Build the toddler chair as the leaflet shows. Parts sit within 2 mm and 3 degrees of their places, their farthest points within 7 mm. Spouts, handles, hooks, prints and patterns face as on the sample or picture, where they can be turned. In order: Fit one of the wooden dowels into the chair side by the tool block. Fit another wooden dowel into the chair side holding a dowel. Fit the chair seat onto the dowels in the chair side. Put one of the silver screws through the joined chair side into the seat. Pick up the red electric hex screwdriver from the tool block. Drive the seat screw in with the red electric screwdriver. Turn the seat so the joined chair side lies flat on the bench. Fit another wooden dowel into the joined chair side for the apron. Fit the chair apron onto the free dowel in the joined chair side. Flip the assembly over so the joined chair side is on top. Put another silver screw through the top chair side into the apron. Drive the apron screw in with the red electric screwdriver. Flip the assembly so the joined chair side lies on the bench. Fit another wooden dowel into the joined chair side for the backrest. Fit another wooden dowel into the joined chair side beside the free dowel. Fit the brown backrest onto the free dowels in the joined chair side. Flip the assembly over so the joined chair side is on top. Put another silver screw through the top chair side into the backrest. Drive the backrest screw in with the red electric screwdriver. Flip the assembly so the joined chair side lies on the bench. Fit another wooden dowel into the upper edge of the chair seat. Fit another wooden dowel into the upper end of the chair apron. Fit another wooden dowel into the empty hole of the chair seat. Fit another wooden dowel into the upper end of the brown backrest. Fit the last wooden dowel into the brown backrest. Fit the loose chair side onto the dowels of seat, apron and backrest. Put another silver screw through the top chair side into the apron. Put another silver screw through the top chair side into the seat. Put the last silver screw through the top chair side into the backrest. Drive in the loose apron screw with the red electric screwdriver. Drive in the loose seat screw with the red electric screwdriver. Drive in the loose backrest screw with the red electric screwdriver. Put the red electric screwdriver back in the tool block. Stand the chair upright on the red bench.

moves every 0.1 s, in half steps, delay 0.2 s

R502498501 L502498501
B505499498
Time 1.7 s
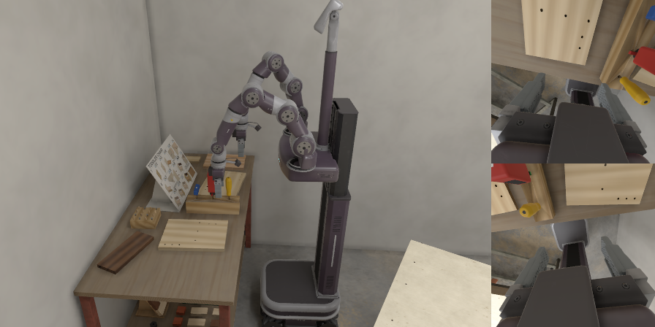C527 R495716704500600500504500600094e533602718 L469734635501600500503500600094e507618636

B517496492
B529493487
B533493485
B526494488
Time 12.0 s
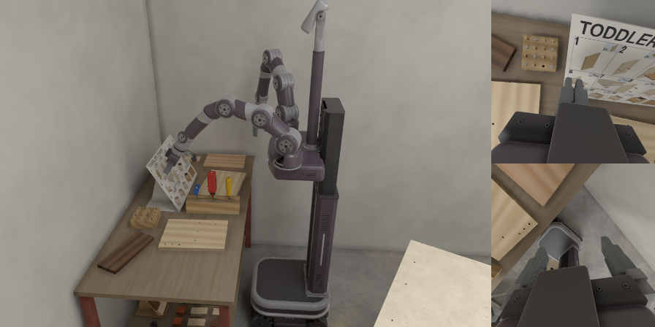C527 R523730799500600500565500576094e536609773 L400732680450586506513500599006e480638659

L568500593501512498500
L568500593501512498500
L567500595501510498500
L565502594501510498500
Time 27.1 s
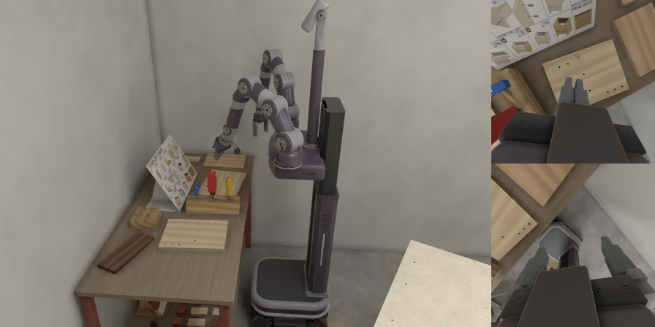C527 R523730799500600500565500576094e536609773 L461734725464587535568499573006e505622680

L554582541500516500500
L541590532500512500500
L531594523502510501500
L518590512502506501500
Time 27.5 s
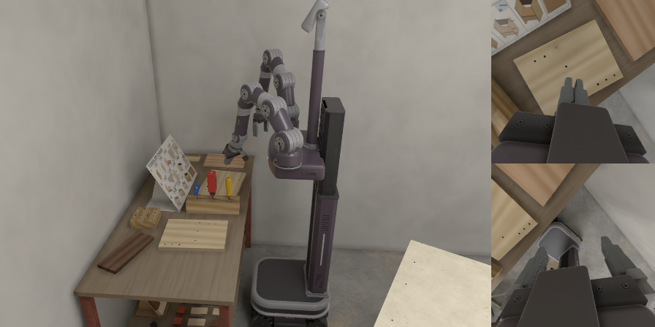C527 R523730799500600500565500576094e536609773 L473750735468587538576500565006e507632692

L512580503
L507556500
L503534499
L501516498
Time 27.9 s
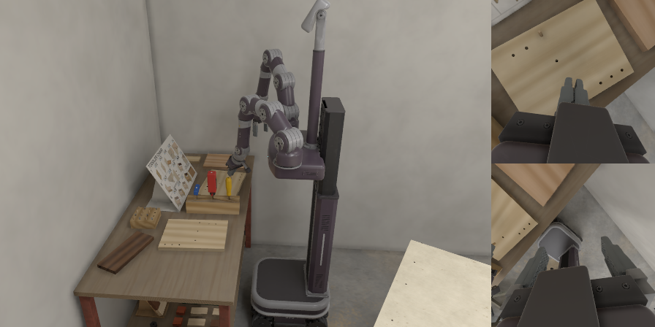C527 R523730799500600500565500576094e536609773 L477769737469587539578500562006e506650699

hold
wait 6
L501500498
L500506500499500497500
L500512500
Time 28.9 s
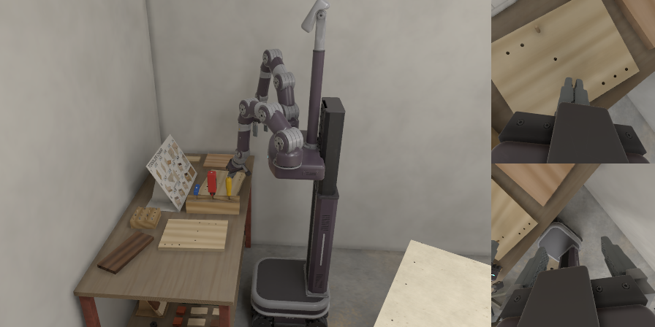C527 R523730799500600500565500576094e536609773 L477772738469587539579500562006e505654700

L500516500499500497500
L501518503501500496500
L502520501
L501516498499500497500
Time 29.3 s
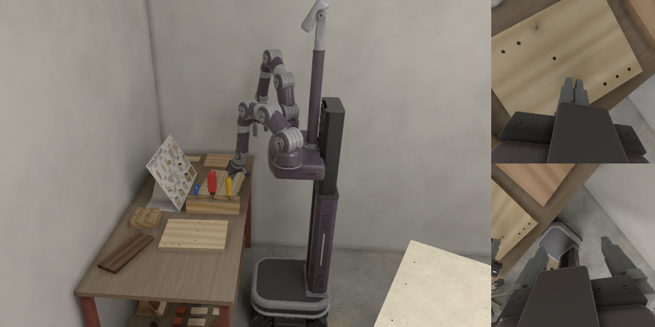C527 R523730799500600500565500576094e536609773 L477774738471587539579499562006e504657700

L501512498
L503508499
L503506499
L502506497
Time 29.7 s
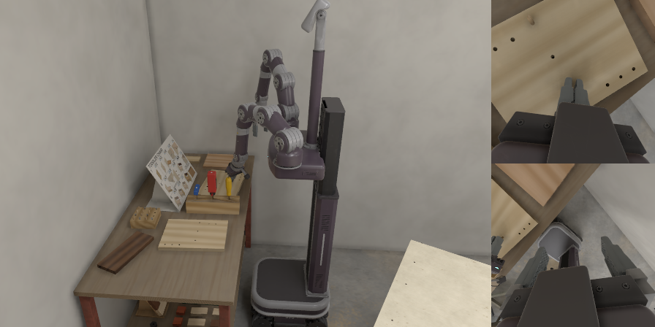C527 R523730799500600500565500576094e536609773 L476779738473588539578497562006e503660701

hold
L501504498
hold
hold
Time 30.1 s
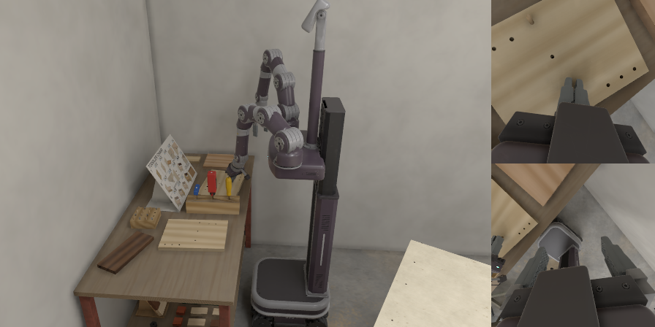C527 R523730799499600500565500576094e536609773 L476779738472588539578497562006e503661701

L501504498
L501506498
L500510500
L499516502
L499518502
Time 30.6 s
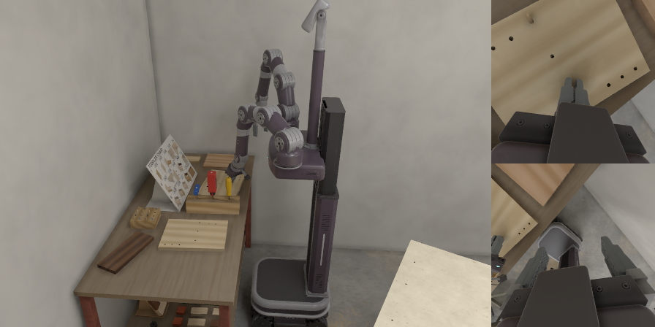C527 R523730799499600500565500576094e536609773 L476780738472588539578497562006e503662701

L498520503
L498520503
L498520503
hold
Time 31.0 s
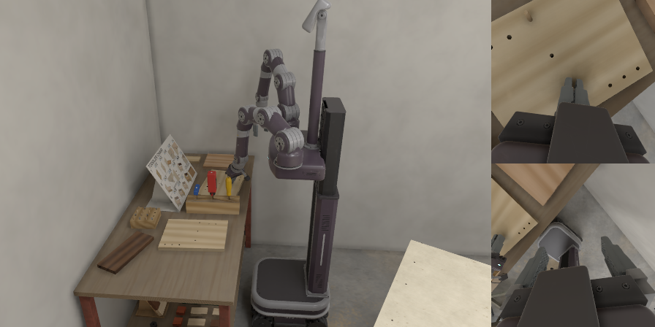C527 R523730798499600500565500576094e536609773 L476781738472588539578498562006e503663701

L498520503
hold
hold
hold
L499520502
